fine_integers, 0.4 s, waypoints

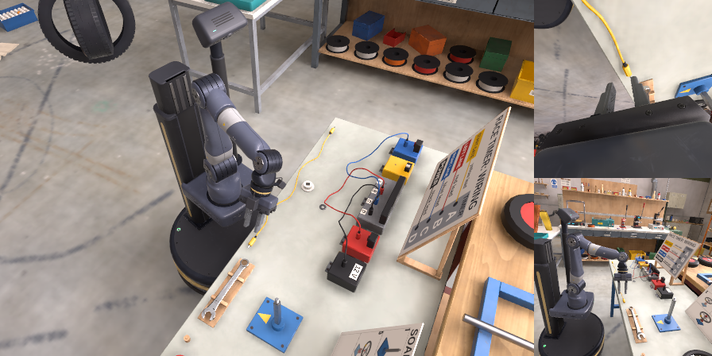R 421 -165 62, 8 -45 -89, 99 17 1, 30. Base. Camera 969 -606 1059, -49 46 -74, 72 70 -4
42148,-16509,6181,17651,20975,-4224,3003,0,0,0

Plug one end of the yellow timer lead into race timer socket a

43524,-17897,1209,16758,21618,-4030,2103,0,-2,0
